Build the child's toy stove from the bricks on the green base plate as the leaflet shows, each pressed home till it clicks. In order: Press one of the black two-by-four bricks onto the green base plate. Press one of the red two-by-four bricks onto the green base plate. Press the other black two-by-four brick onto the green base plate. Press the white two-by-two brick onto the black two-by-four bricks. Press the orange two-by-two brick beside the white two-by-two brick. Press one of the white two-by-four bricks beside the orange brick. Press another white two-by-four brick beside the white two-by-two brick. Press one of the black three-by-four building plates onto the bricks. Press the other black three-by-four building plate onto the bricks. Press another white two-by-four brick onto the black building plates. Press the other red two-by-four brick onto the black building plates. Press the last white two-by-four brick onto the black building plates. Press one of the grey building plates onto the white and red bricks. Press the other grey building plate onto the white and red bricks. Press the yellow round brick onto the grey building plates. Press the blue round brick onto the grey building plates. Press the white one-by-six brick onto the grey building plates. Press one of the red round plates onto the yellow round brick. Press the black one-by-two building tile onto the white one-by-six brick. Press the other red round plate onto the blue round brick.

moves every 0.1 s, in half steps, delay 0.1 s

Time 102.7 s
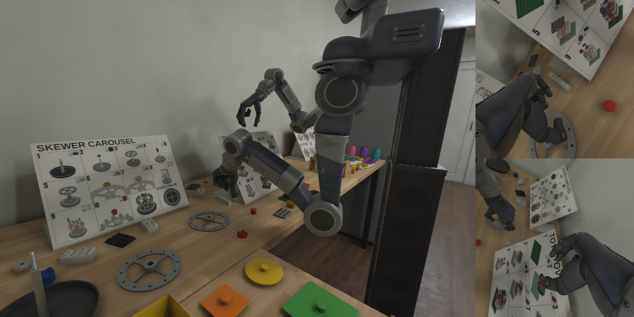C513 R518518497500600500405500469038t515520625i524573626m506573626r490540566l478539559e588518542 L498579440500600500535500406029t516483607i516423608m506457574r490459566l479461560e561568384

hold
hold
hold
hold
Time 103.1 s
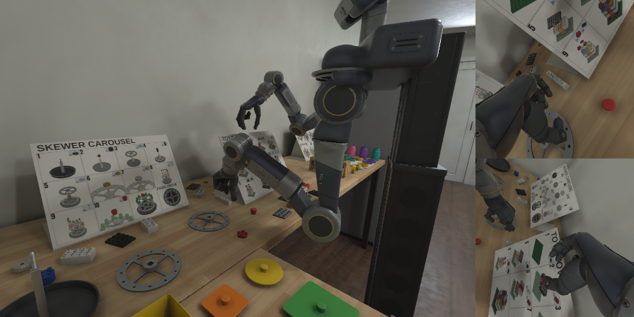C513 R518520497500600500405500469038t515520625i524573626m506573626r490540566l478539559e587520542 L498581440500600500535500406029t516483607i516423608m506457574r490459566l479461560e560571384

hold
Lt500501503i500498504m500500503
Lt503507511i501490513m499497518
Lt499516516i501480516m499478540
Lt498524513i506475510m500456544
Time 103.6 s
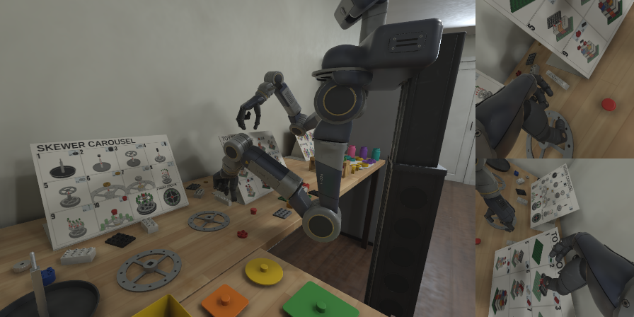C513 R518520497500600500405500469038t515520625i524573626m506573626r490540566l478539559e587520542 L498581440500600500535500406036t518487614i516416617m505456586r490459566l479461560e560571384

Lt496521506i506485504m501447532
Lt500513501m501461512
Lt500505499i503501501m501479501
Lt501502500i502499500m500489499
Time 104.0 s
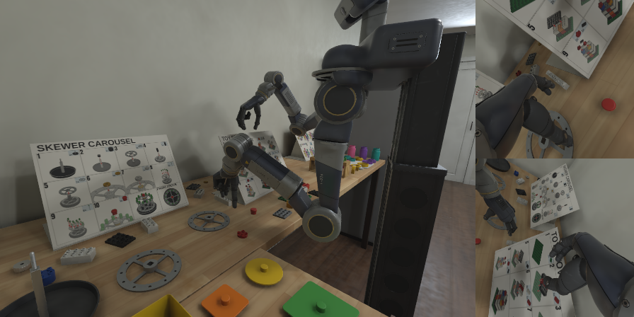C513 R518520497500600500405500469038t515520625i524573626m506573626r490540566l478539559e587520542 L498581440500600500535500406096t515511623i522396625m506402626r490459566l479461560e560571384

hold
Lt500501500
L497496495500498500500t500490501i500511501m500511500
L487492489500492500500t500490501m500512500
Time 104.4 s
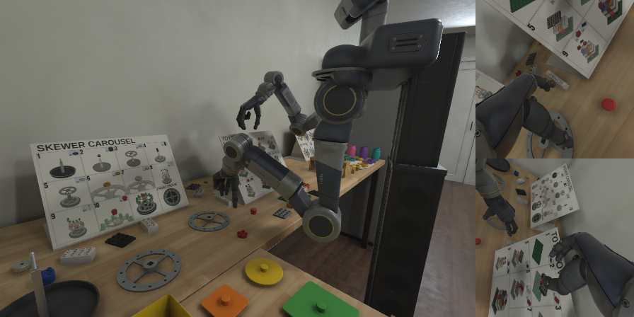C513 R518520497500600500405500469038t515520625i524573626m506573626r490540566l478539559e587520542 L498581440500600500535500406096t515512623i524395624m506394625r490459566l479461560e560571384

L473490480500484500500t500492501i500512500m500512500
L457492467500476500500t500494500i500503500
L444496456500470500500i500499500m500501500
L434498448500466500500t500491501i500502500m500503500r500500499l500500499
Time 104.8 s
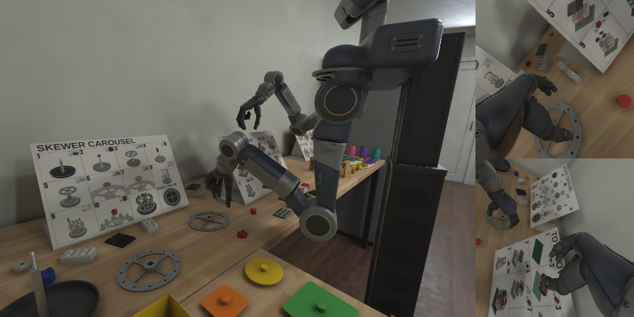C513 R518520497500600500405500469038t515520625i524573626m506573626r490540566l478539559e587520542 L490579434500600500548500412078t515501624i524407626m506408625r490459566l479461560e558571385

L429500445500464500500t500498500i500501500m500501500r500501500l501500500
L425500444500464502500t500494500i500504500m500504500r500500499l500500499
L424500442500464502500t500502500i500501500m501500500r500500501l500500501
L422500441500464500500t500502500i500500499m500499500
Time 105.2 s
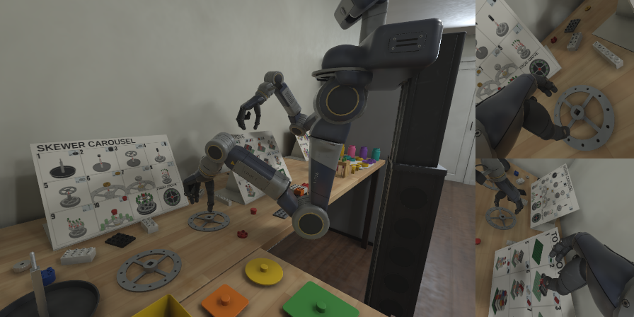C513 R518520497500600500405500469038t515520625i524573626m506573626r490540566l478539559e587520542 L473579422500600501570500429070t515495625i524409626m506410625r490460566l479461559e552571387

L420500439498464500500i500499500
L420500439498464500500m500499500
L419500437500462502500
L417500438500462502500
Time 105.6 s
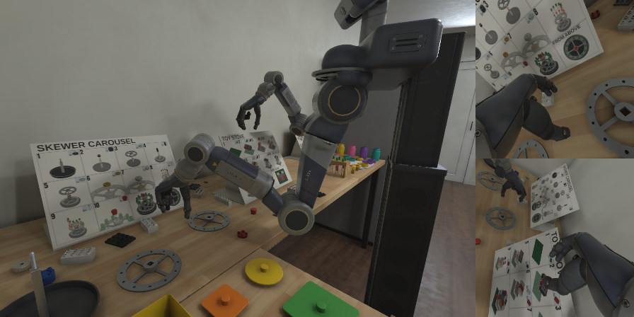C513 R518520497500600500405500469038t515520625i524573626m506573626r490540566l478539559e587520542 L455580409501600500587499451074t515497625i524409625m506409625r490460567l478461560e542569388

L417500438498464500500
L417500438498464500500
L417500438499464502500
L418500440499464502500
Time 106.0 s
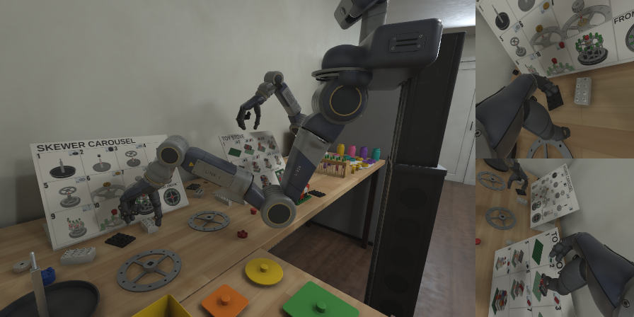C513 R518520497500600500405500469038t515520625i524573626m506573626r490540566l478539559e587520542 L436580394501600500598499478074t515497625i524409626m506409625r490460567l478461560e530564389

L419500437500462502500
L420500439500464502500
L422504443499466502500
L430508449499468502500
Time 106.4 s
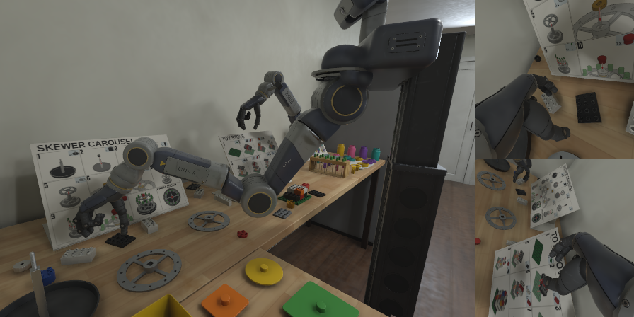C513 R518520497500600500405500469038t515520625i524573626m506573626r490540566l478539559e587520542 L417581381501600501600499506074t515497625i524409626m506409625r490460567l478461560e517557388

L447512459499474502500
L467516475499484502500
L485514489499492502500
hold
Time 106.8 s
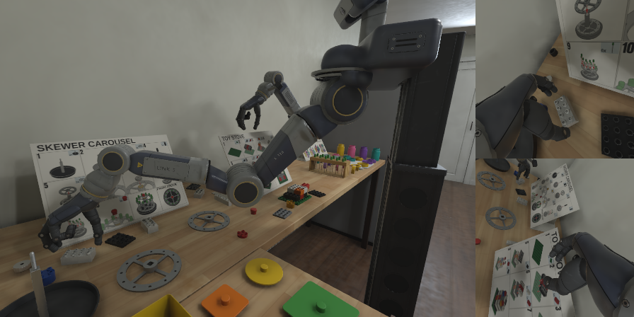C513 R517520496500600500405500469038t515520625i524573626m506573626r490540566l478539559e587520542 L407584373501600501598499522074t515497625i524409626m506409625r490460567l478461560e508549386

hold
hold
hold
hold
L504504501
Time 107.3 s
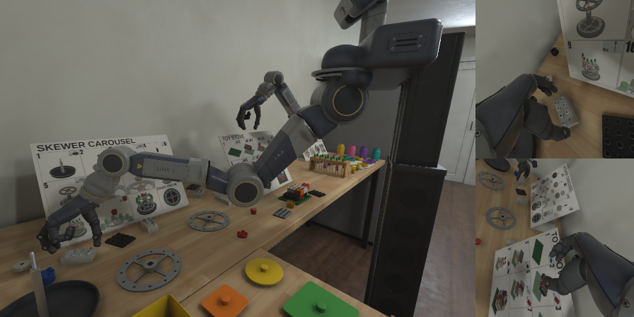C513 R518520496500600500405500469038t515520625i524573626m506573626r490540566l478539559e587520542 L406584373500600500597500523074t515497625i524409626m506409625r490460567l478461560e508549386

L504512501500500498500
L502518501
L502520500
L504518499
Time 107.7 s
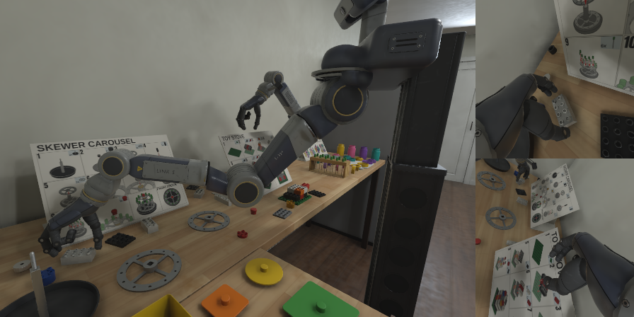C513 R518520496500600500405500469038t515520625i524573626m506573626r490540566l478539559e587520542 L407587373501600500597499523074t515497625i524409626m506409625r490460567l478461560e508549386

L504516499
L502508500
hold
hold
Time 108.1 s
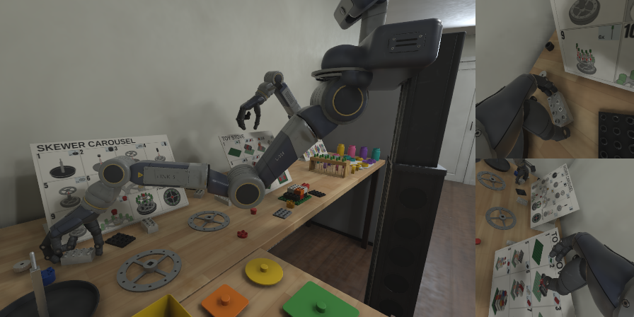C513 R518520496500600500405501469038t515520625i524573626m506573626r490540566l478539559e587520542 L407591373501600500597499523074t515497625i524409626m506409625r490460567l478461560e509550386

Lt500497500i500504500m500504500
Lt500496500m500505500
Li500504500m500505500
Lt500496500i500504500m500505500
Lt500496500i500504500m500505500
